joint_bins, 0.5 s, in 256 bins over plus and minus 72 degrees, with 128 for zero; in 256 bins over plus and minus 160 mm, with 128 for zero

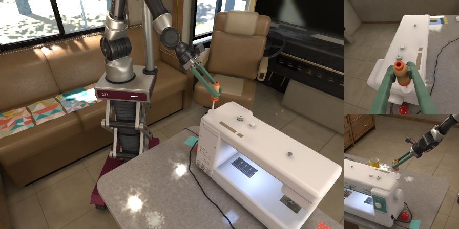R joints -49 17 2 123 130 15 38, 377 496 418, 31 71 -63, 92 -39 1, 22. Torso joints 307. Camera 1116 394 869, -78 -7 -62, -10 99 1

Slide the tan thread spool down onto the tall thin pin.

125 130 123 129 134 132 122 50 128
